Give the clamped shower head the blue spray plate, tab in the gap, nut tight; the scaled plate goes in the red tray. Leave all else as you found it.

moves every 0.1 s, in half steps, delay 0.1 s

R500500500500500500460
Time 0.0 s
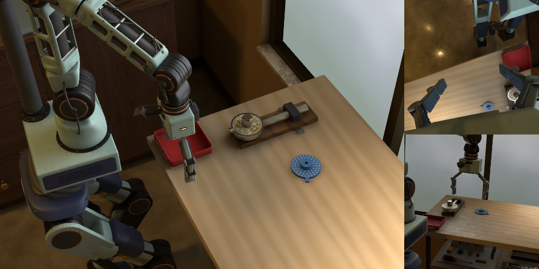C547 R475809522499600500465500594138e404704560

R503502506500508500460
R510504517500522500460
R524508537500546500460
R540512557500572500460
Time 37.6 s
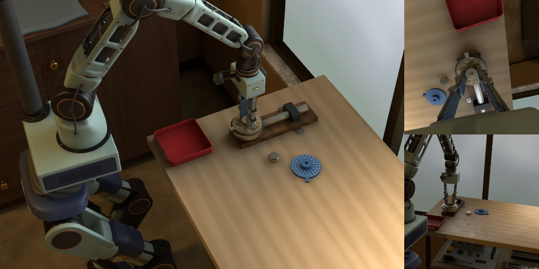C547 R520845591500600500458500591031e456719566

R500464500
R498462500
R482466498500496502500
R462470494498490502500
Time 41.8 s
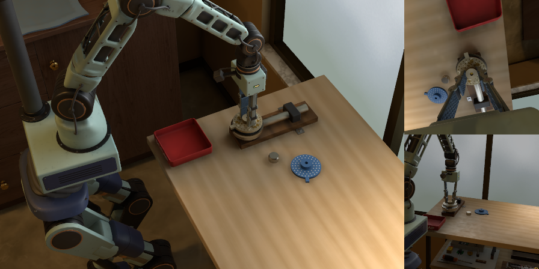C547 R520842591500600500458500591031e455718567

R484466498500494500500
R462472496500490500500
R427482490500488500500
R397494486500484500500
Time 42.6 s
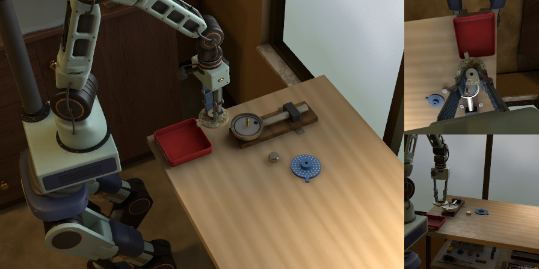C547 R492834587501600500443501582031e428707566

R417528489500482502500
R450550494500484502500
R480560498500490502500
R494556499500494502500
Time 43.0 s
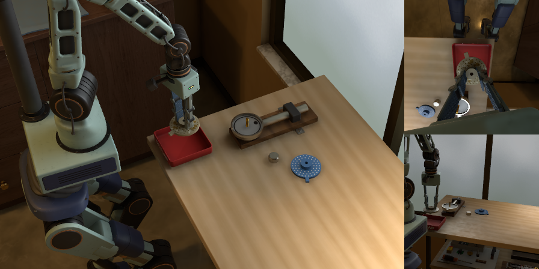C547 R474840585501600500433500574031e417705568

R500538500500496500500
R500520502
hold
R500502500
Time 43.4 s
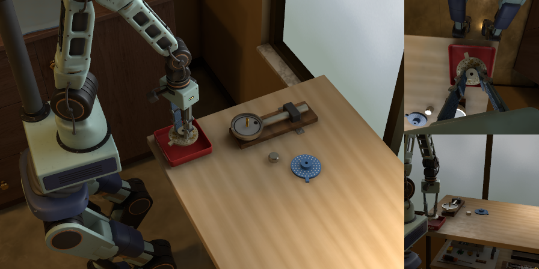C547 R473849585500600500431500572031e426706567

hold
hold
R500512500
R500526500
R500536500
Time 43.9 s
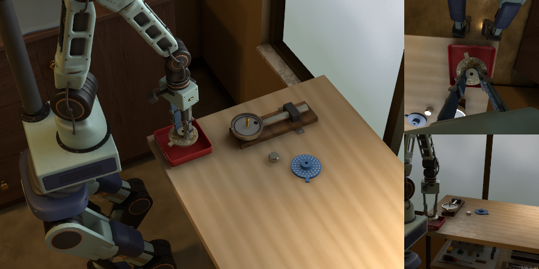C547 R473850585500600500431500572031e427707567

R500536500
R500526500
R500514498500500500517
R500506500
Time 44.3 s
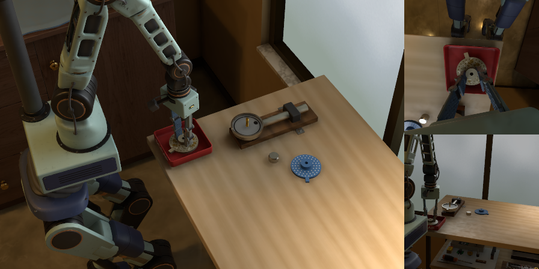C547 R474857585500600500431500572031e436709567

hold
hold
R500500500
hold
hold
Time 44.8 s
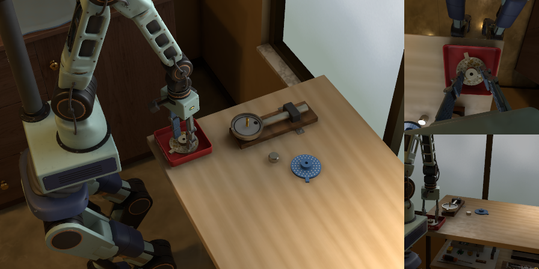C547 R474858585500600500431500572048e437709567

R500484500
R500464498500498500500
R502434498500490500500
R506412497498484500500
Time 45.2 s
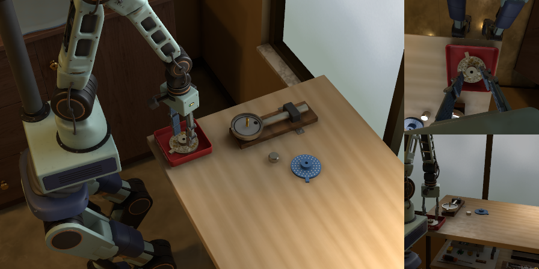C547 R473852585500600500430500571048e433708567

R527418493498480500500
R554440486500478500500
R585470475500476502500
R608492468500476502500
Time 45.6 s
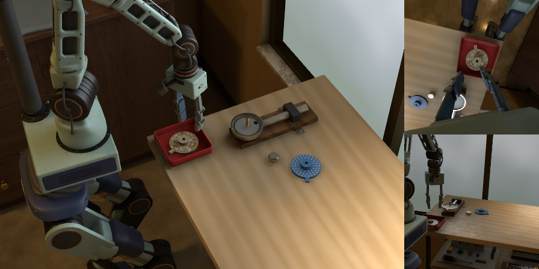C547 R482837583501600500420501560048e419705567

R621500465500476500500
R623500465500474500500e592530466
R623500465500474498500
R623502465498476498500
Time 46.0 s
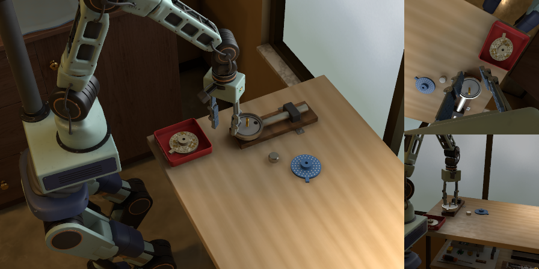C547 R507836575499600501410499543048e438710561

R620500467498476498500
R622500467500474498500
R623500465500474498500
R623500465498476496500
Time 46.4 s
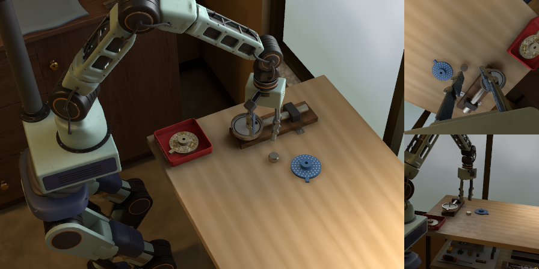C547 R533836568499600501403499526048e457720555

R614500469498476496500
R604502471500478498500
R577516478500482498500
R546530489498486498500
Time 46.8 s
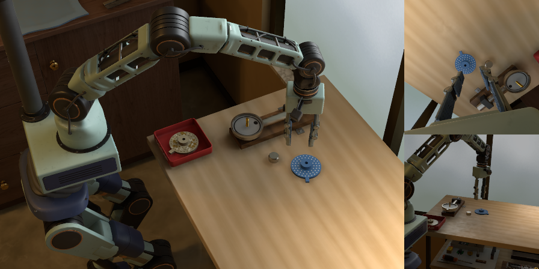C547 R556837561499600501400499509048e473735551

R520540498498490496500
R506544503
R500532500
R498518500
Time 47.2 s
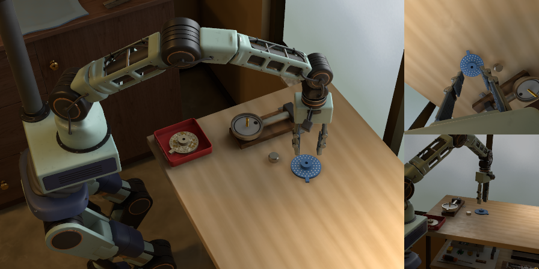C547 R560845560500600500400500504048e479742550

R500508500
hold
hold
hold
R500516500
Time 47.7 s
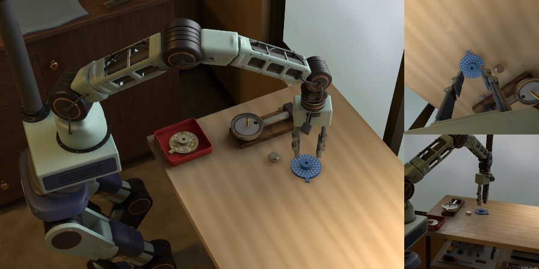C547 R560847560500600500400500504048e479743550

R500534500
R498546500
R498544500
R500534500
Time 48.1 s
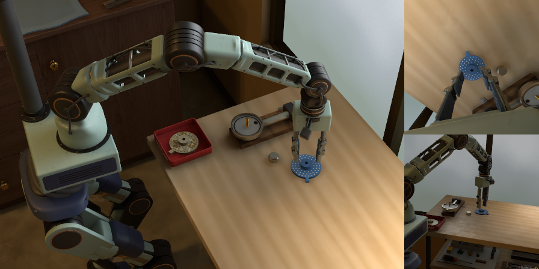C547 R560853560500600500400500504048e481745550

R502518500
R500506500
hold
hold
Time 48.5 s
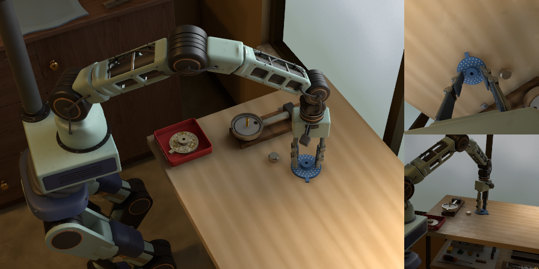C547 R560858560500600500400500504048e482748550

R500500500500500500475
hold
R500502500
hold
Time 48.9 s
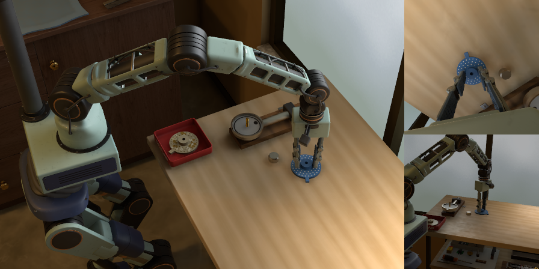C547 R560858560500600500400500504032e482747550

hold
hold
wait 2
R500488500
R500468500500504500500
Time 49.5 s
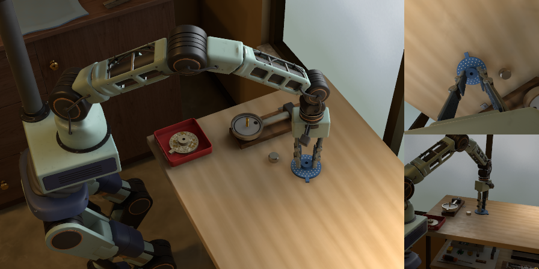C547 R560858560500600500400500504031e482747550

R500436500500518500500
R498412502500530500500
R489406509500542500500
R474418519500550502500
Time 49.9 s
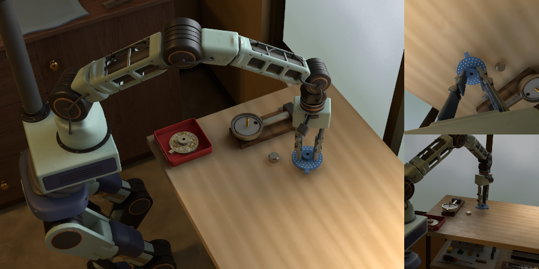C547 R560846560501600500401501516031e478742551

R449448539502554502500
R427474558502554500500
R414490567500552500500
R410496570500552502500
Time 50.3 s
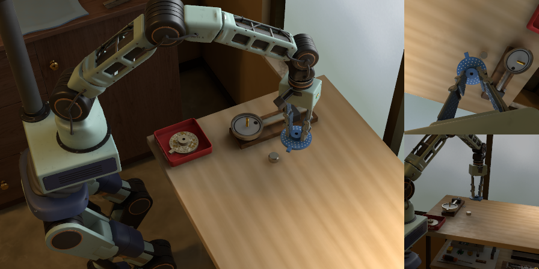C547 R550834568501600500415501552031e468729557

R407500572502552502500
R410502570502552502500
R418500563502546502500
R436502551502538502500
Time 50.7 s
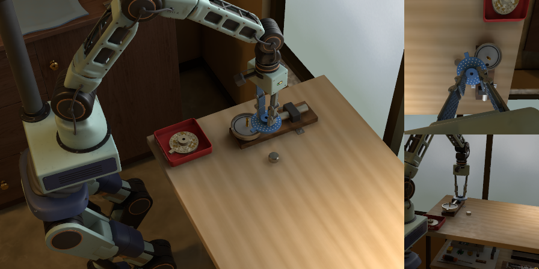C547 R530833583501600500441501581031e455718566

R458512534500524502500
R480522516500512502500
R493522505
R500514500
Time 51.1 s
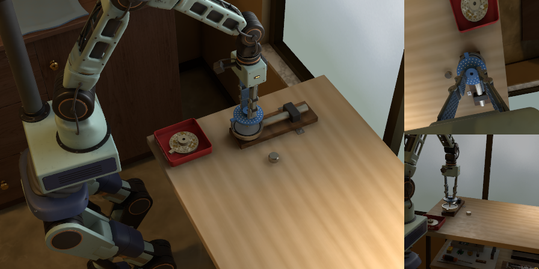C547 R520836591500600500458501591031e450716570

R500506500
hold
hold
hold
R500502500
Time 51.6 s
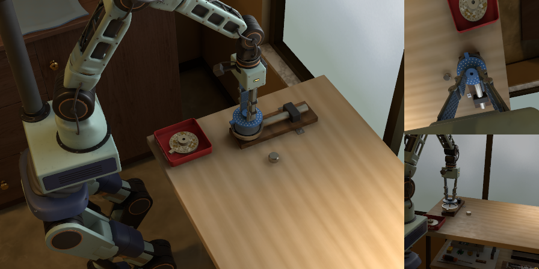C547 R520838591500600500458500591031e451716570

R500504500
R500508498
R500510498
R500510500e507504493
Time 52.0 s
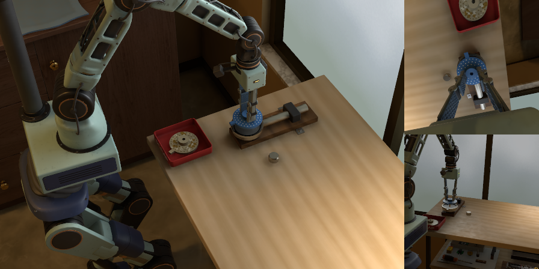C547 R520839591500600500458500591031e452717570

R500510500
R500510500
R500512500
R500512500
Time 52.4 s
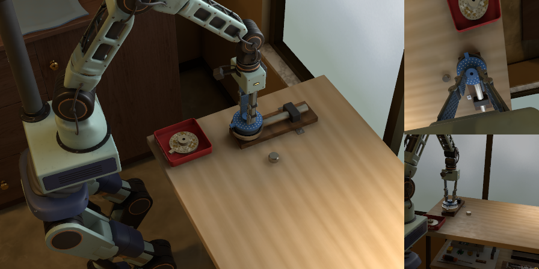C547 R520841591500600500458500591031e453717569

R500512500
R500510500
R500510500
R500510500
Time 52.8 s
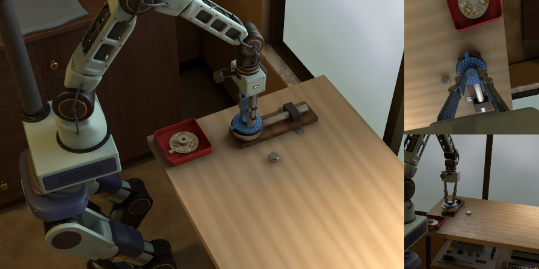C547 R520844591500600500458500591031e455718570

R500510500
R500510500
R500512500
R502512500
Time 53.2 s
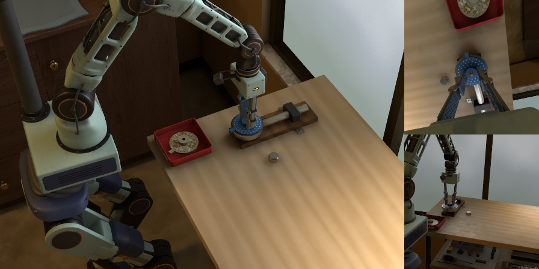C547 R520846591500600500458500591031e456719570

R500500500
R502500500
hold
hold
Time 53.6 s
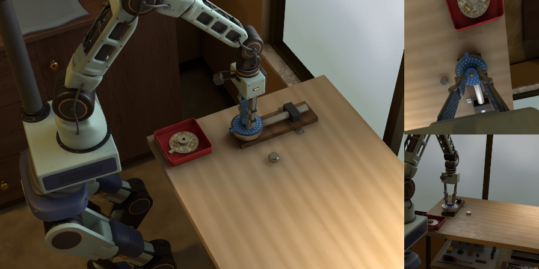C547 R520846591500600500458500591031e456719570

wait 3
R500500500
R498502500
R498504500
R498506500
R500508500
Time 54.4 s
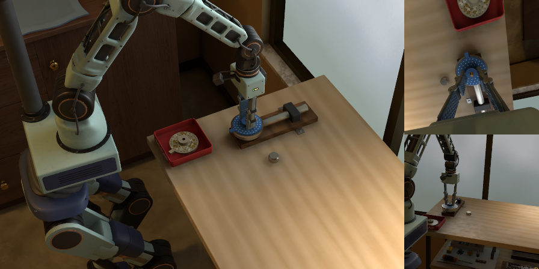C547 R520846591500600500458500591031e456719570

R500508500
R500508500
R500510500
R500500500
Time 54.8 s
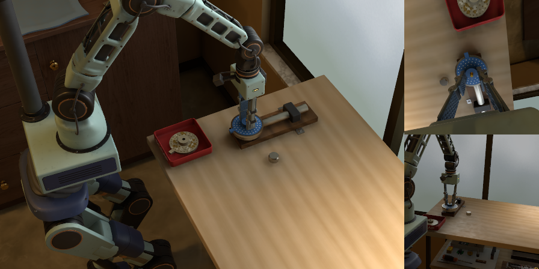C547 R520846591500600500458500591031e456719570

hold
hold
hold
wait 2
R500500500500500500515
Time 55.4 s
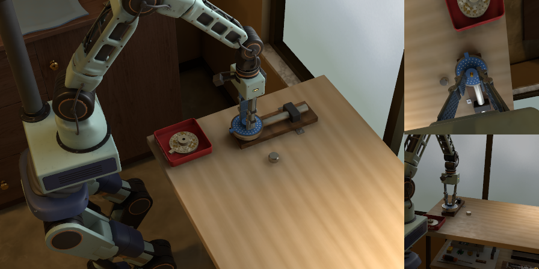C547 R520846591500600500458500591031e456719570

hold
hold
hold
R500494500
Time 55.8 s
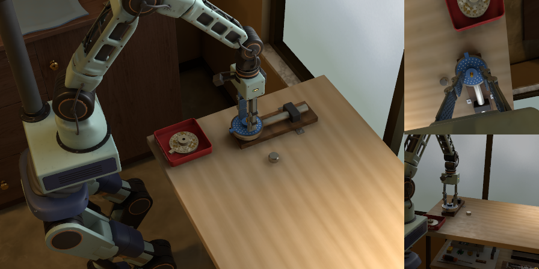C547 R520846591500600500458500591046e456719570

R500478500
R500464500500494500500
R502454498500480500500
R507458489500460500500
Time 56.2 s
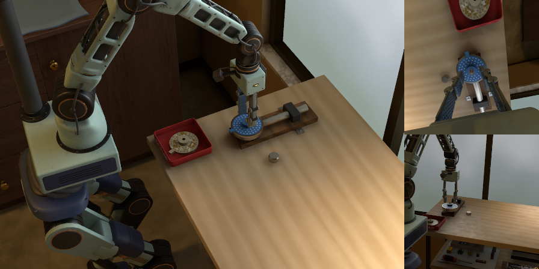C547 R520841591500600500455500589046e454718569

R521476470500438500500
R540492450500416500500
R552502435498398500500
R558502430498388500500
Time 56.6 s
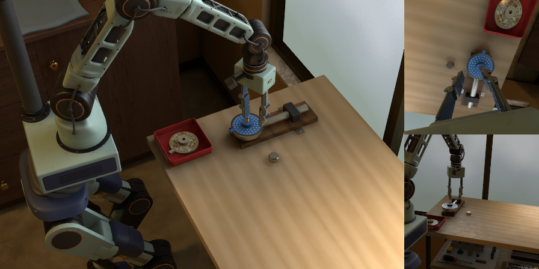C547 R526836583500600500417500555046e454717564

R558500430498386500500
R549508437500392500500
R531524459500406500500
R516538480498426498500
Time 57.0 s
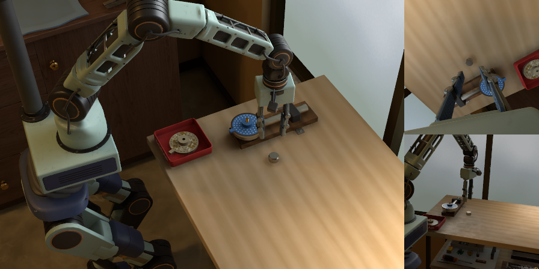C547 R537838569499600501403500478046e461724553

R507546495498456498500
R500542500500478498500
R500530502
R500514500
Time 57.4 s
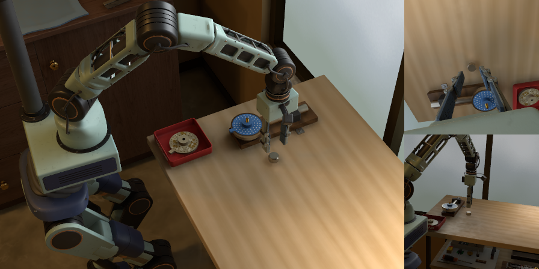C547 R538847568500600500413500450046e466729548

hold
R500502500
hold
hold
R498516502
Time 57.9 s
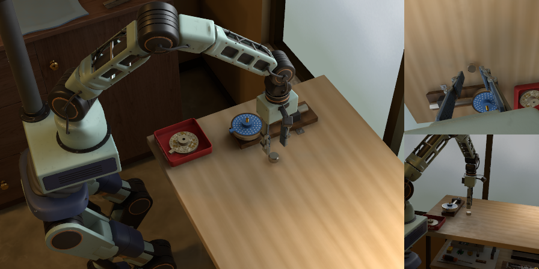C547 R538848568500600500413501450046e467729548

R498534502
R500546500
R500544500
R500534500
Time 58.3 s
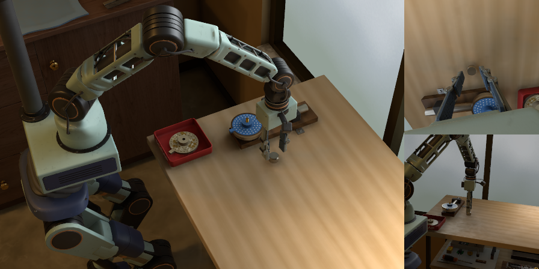C547 R538855568500600500413500450046e469732548

R500518500
hold
hold
R500500500500500500475
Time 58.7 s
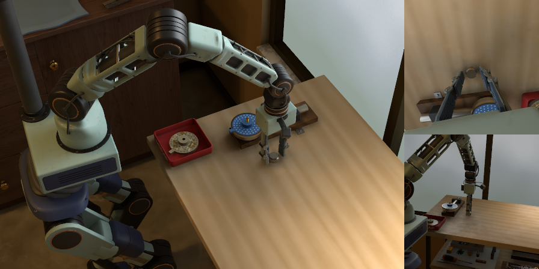C547 R538859568500600500413500450046e471734548

hold
hold
hold
hold
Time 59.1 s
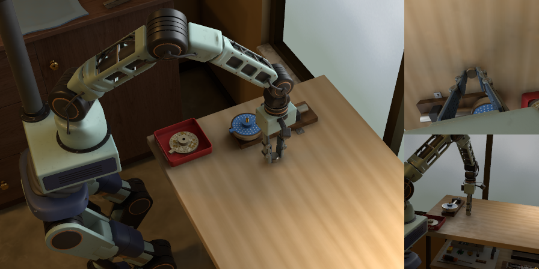C547 R538859568500600500413500450029e471734548

hold
hold
R500500500500500500490
hold
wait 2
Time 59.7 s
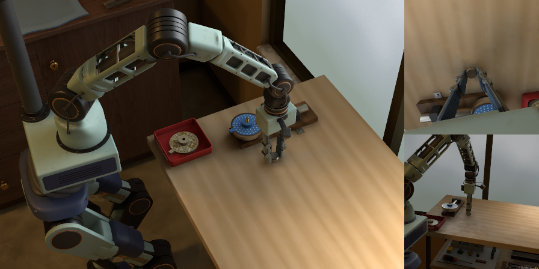C547 R538859568500600500413500450028e471734548

hold
R500484500500496500500
R500462500500488500500
R500430500500460500500
R500410502498428500500
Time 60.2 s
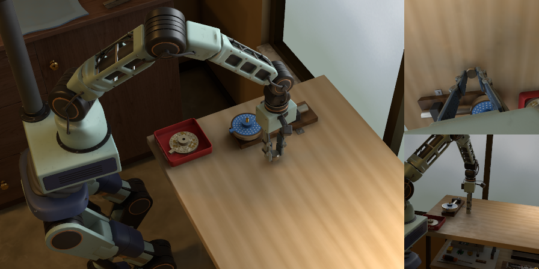C547 R538855568500600500415501447028e470732548

R490406513498402500500
R476418532498388502500
R455448557500384502500
R439478578500384502500e477484491
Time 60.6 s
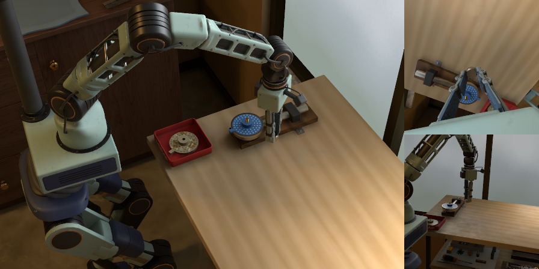C547 R536836571501600500467500406028e461726544

R435496581500396500500e485490494
R439502574500408500500e498504482
R458512550500438502500e513520471
R479522526502470502500e521528470
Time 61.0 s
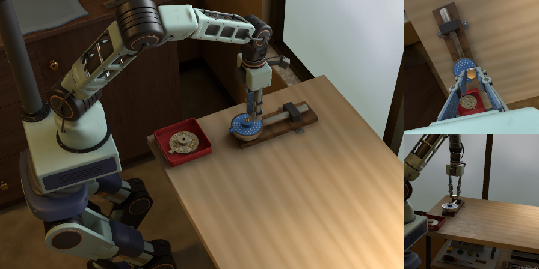C547 R523833587501600499543499410028e458724542

R495522509502490502500e518522482
R500514502
R500508500
hold
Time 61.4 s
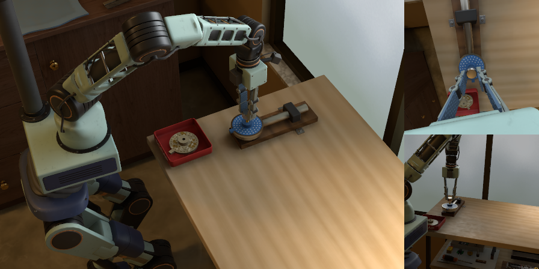C547 R520837591500600500556500417028e461728538

hold
hold
R500502500
R500504500
R500506500
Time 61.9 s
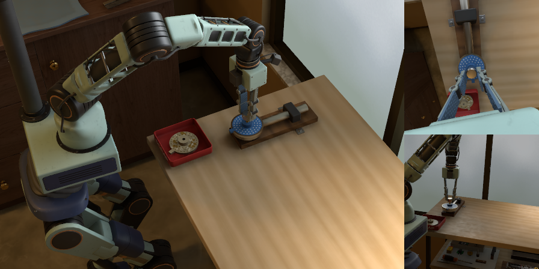C547 R520838591500600500555500417028e461728538

R500508500
R500510500
R500510500
R500508500
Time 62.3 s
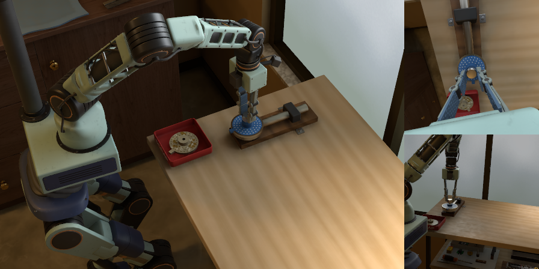C547 R520840591500600500555500417028e462729538

R500508500
R500508500
R500500500
hold
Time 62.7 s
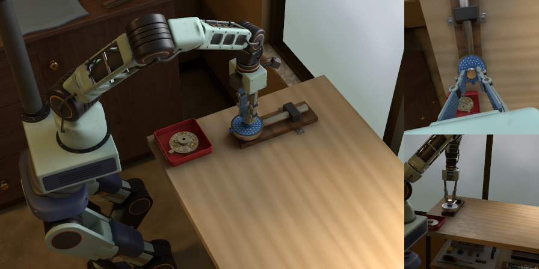C547 R520841591500600500555500417028e463729538

hold
hold
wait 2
R500500500500504500506
R500500500500522500500
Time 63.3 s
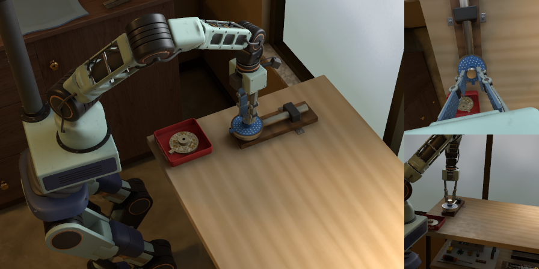C547 R520841591500600500555500417028e463729538

R500502500500546500500
R500502500500576500500
R500502500500602500500
R500502500500612500500
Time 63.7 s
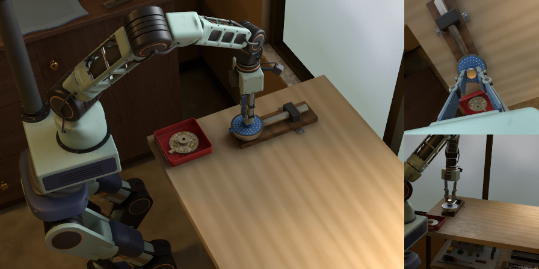C547 R520841591500600500515500401028e462727542

R500502500500612500500
R500504500500612500500
R500504500500614500500
R500504500500614500500
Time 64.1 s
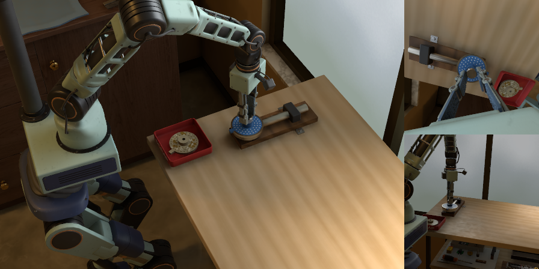C547 R520841591500600500437500423028e459722550

R500504500500614500500
R500504500500614500500
R500504500500614500500
R500504500500614500500e493494523
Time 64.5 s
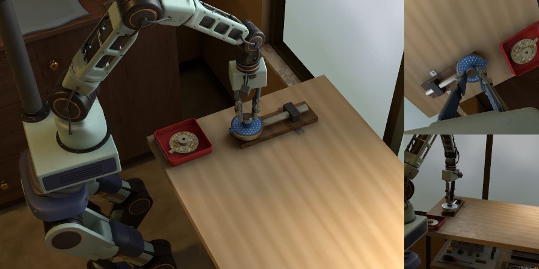C547 R520841591500600500400500496028e457720558

R500504500500614500500
R500504500502614500500
R500504500502612500500
R500502500500614500500
